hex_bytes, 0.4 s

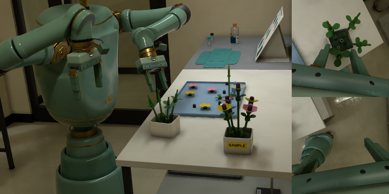R -203 374 1184, 0 100 0, -42 0 -91, 110. L 11 487 1501, 23 85 -48, -84 -8 -54, 48. Base. Camera 1457, -3 33 94, 100 8 0

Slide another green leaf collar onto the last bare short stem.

8008008008008008000007DE80587C800800800A85800800800
